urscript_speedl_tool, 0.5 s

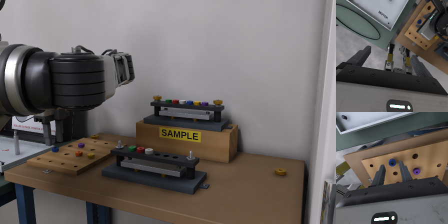R -383 304 982, 0 100 0, 42 0 91, 38. L -519 103 888, 0 100 0, 100 0 -9, 110. Base. Camera 347, 0 21 98, 100 0 0

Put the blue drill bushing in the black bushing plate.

speedl(in_tool([0.000, 0.001, 0.048, 0.00, 0.00, 0.00]), a=5) # right
rq_move(167) # right
speedl(in_tool([0.000, 0.000, 0.000, 0.00, 0.00, 0.00]), a=5) # left
rq_move(0) # left
set_base([0.000, 0.000, 0.000])
